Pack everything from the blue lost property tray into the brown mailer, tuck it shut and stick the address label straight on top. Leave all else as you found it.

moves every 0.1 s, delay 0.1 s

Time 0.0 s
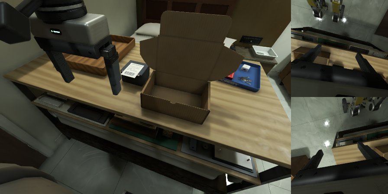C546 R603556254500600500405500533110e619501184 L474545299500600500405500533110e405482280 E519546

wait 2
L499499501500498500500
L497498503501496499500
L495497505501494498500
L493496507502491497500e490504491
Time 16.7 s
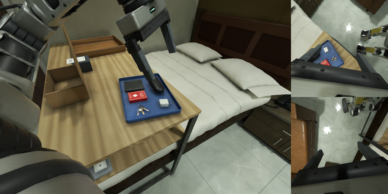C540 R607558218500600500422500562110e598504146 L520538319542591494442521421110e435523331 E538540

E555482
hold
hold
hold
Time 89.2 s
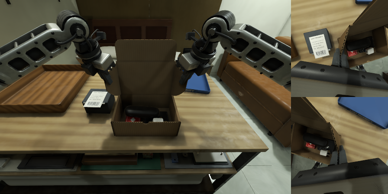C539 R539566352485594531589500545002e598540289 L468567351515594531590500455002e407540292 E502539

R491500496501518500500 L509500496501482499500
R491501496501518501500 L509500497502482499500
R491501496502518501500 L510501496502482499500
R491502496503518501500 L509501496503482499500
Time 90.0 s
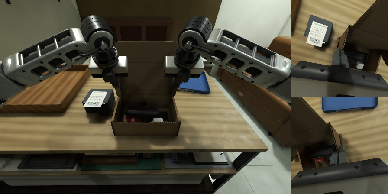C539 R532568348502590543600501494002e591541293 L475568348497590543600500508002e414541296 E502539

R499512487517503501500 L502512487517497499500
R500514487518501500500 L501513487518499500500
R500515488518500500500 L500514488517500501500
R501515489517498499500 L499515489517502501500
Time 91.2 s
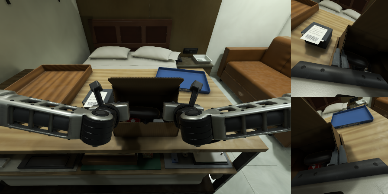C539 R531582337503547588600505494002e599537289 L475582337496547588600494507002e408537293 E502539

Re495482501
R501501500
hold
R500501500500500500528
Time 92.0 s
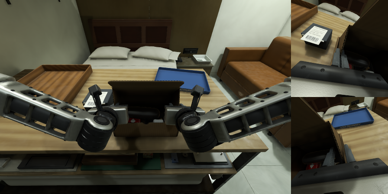C539 R532583337501545589600503497030e596526291 L475583337497545589600496505002e411527294 E502539

R500497495495496500500e507488494
R500494490491494499500
R500493488489493499500
R500493487487494499500
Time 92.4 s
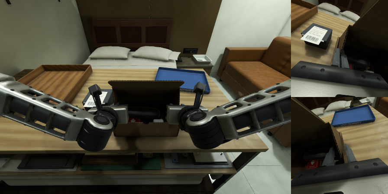C539 R532582335497551586600503501033e599521288 L475583337498545589600496505002e411527294 E502539

R500493487486495499500
R500493486486495498500
R500493486486495498500
R502494488486496498497e507481488
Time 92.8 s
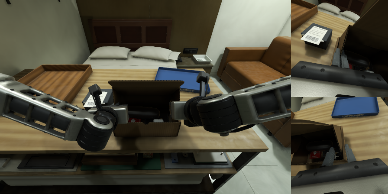C539 R532579329492567574600502509033e603514283 L475583337498545589600496505002e411527294 E502539

R509496493486496498500
R516498497486496497496
R519500499486496497500
R520500499486496497496
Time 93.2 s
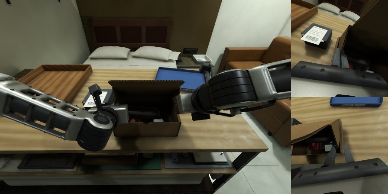C539 R536576325490581558599501515026e608509277 L475582337498545589600496505002e411527294 E502539

R520500499487496497500
R518499499488497497500
R511499499492498498500
hold
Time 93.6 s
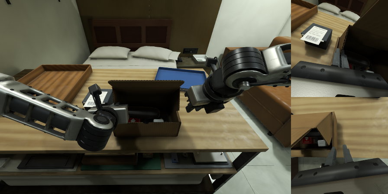C539 R544576325491591541598500521022e612508272 L475582337498545589600496505002e411527294 E502539

hold
R500501500499501502500
R498503497490504513500
R497503495481508525503
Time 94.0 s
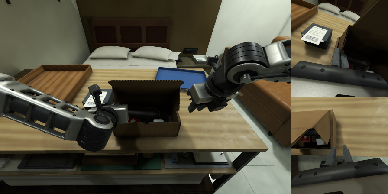C539 R545576325490592538598502521022e612509271 L475582337498545589600496505002e411527294 E502539

R498497495477510531500
R499490496476511532505
R499482498476511532500
R500477500476510532500
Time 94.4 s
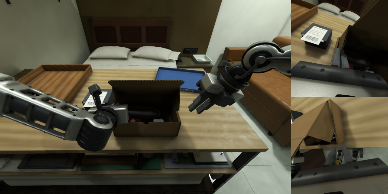C539 R544575323456589513590544501027e620518266 L475582337498545589600496505002e411527294 E502539

R499474501476510532500e505515496
R497472503476510532503
R495471504476510532500
R493472506475510532500
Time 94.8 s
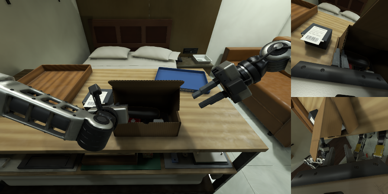C539 R543564323421561496559574467030e623525263 L475583337498545589600496505002e411527294 E502539

R489474508475510532500
R484478509477510531500
R480485508481508525500
R477492506487506517503
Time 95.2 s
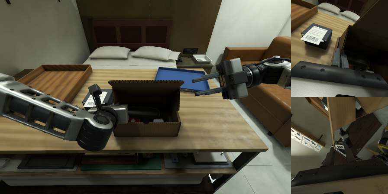C539 R539553326401517495516574435030e623533264 L475583337498545589600496505002e411527294 E502539

R475496503493503509500
R476499501
R478500500
R481500500501500500467e494498509
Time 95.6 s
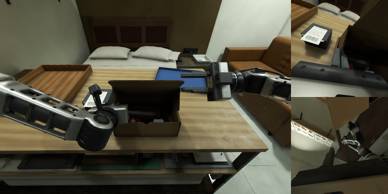C539 R529551328400500499500567425033e620538268 L475583337498545589600496505002e411527294 E502539

R488500500
hold
hold
hold
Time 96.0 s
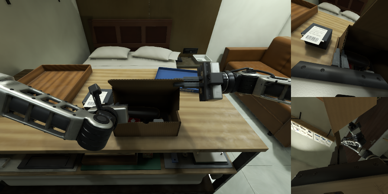C539 R524551328400500499500567426002e619537270 L475582337497546589600496505002e411527294 E502539

hold
L500501500500501501528
R499500500500500500500 L498501500
hold
L499499500500500500503
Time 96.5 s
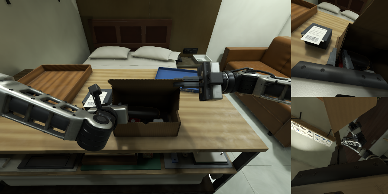C539 R524551328400500500500567426002e619537270 L474583337498546589600497504030e411527294 E502539

L500496495496503500500
L500494490492507500500e485484489
L500493488489507501500
L500494487487506501500
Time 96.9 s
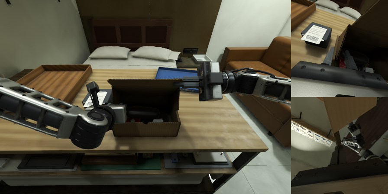C539 R524551328400500500500567426002e619537270 L474581335502551586600497500033e408524292 E502539

L500493486486505501500
L500493486486505501500
L500493486486505502500
L499493487486505502496
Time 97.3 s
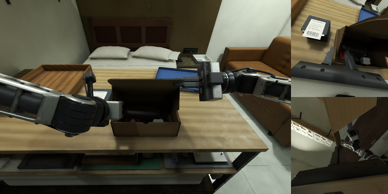C539 R524551328400500500500567426002e619537270 L474578329507567574600498492033e402517287 E502539

L492496492486504502500e491488487
L485499497486504503492e486489484
L480500499486504503500
L480499499487504503496
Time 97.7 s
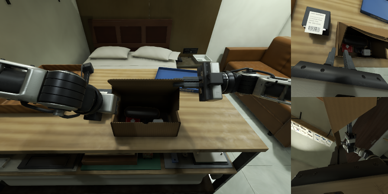C539 R524551328400500500500567426002e619537270 L471577325509581558599499486025e398512281 E502539

L480499499487504503500
L482499498487503503500
L489499499492502502500
hold
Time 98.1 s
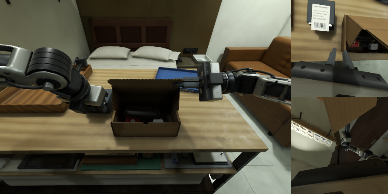C539 R524551328400500500500567426002e619537270 L463576324509591541598499481021e393512275 E502539

hold
hold
R499505496510500500500 L489489500499509504511
R499510492520500500500 L480477501498518508521
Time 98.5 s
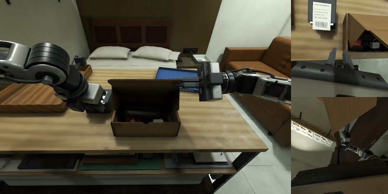C539 R524551328400500500500568427002e619537270 L462576324508592539598500478021e392512275 E502539

R499513490525500500500 L483470501498522509500
R500513491526500500500 L491469500497522509511
R500513492526500500500 L502467498497523509500
R500514493526500500500 L511466496497523509509e513480505
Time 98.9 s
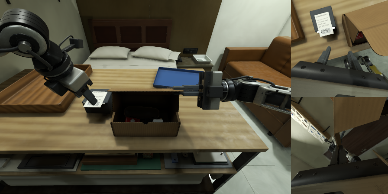C539 R524556324400500500500589455002e620541267 L456563324508594533585511449053e389509270 E502539

R500514495526500500500 L521469495497521509500e520477511
R500514496526500500500 L528474495498519508508e525478514
R500515497526500500500 L533479496498519507500
R500515497526500500500 L534481497497519506508
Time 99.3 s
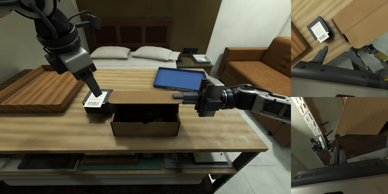C539 R524562321400500500500600490002e621546265 L465550322505596527564518425070e397501273 E502539

R500515499525500500500e499509498 L536484498497518506500
R500514500525500500500e498508500 L537487499497517506509
R500514501526500500500e498509499 L539494501497518505500
R500514501526500500500e497510500 L539500505497518505507
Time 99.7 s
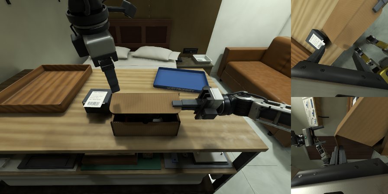C539 R524568321400500499500596527002e620550265 L481544321503598522540519410087e411494281 E502539

R500514502525500500500 L537506507497518505500
R500514503525500500500 L536510509497518504508
R500513504525500500500 L534515511497517504500
R500512505524500500500 L531519512498516504500
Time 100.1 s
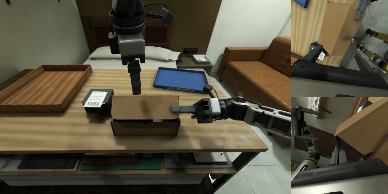C539 R524574321400500499500580560002e619555265 L497547325501599516513515402102e427494289 E502539

R500508504515500500500 L519526510499510503500
L506533508
R500500501501501500500 L499535506
L499534505500500499497e499512506
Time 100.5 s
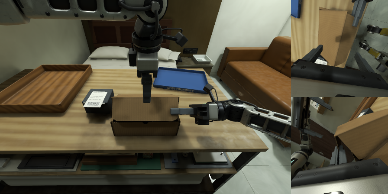C539 R524576322400500499499568573002e617558265 L503559328499599514500514401102e436500295 E502539

L500530504
L500526504
L500524503501500500500
L500522503501500500493
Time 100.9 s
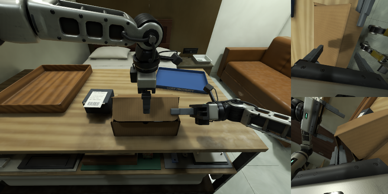C539 R524577322400501499500568573002e618558265 L503571330500599514500514401099e436505298 E502539

R500500500 L500515502
L500508501
hold
hold
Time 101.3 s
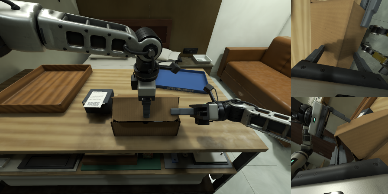C539 R524577322400501499500568573002e618558265 L503577331500599515500515401092e437508299 E502539

hold
R500500500500501501511
hold
L500500501
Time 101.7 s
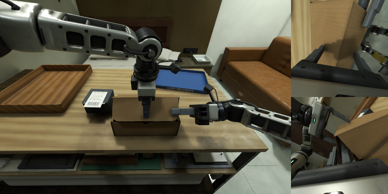C539 R524577322400500499500568573013e618558265 L503577331500599515500515401093e437508299 E502539

R500500501501500500500
hold
R499500500
R506500500
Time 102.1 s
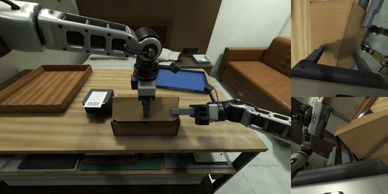C539 R524577322400500500500568574013e618558265 L503577331500599514500514401093e437508299 E502539

R517500500
R526500501
R529500501 L500501501501500500500
R529502512497503495503
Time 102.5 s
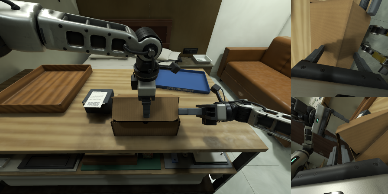C539 R532576322400500500500568574013e619557262 L503577331500599514500514401093e437508299 E502539

R529506529491508486500
R522504544487511479496
R508497552486514475500e493469525
R491490553487515474493
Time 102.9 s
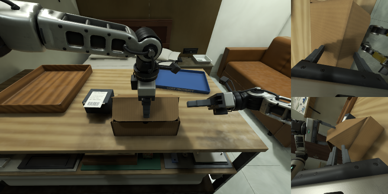C539 R542578336403522510524574562008e621551263 L503577331500599515500515401093e437508299 E502539

R478487550488515475500
R468490545488514477500
R461495540489514479500
R457503535491514480500
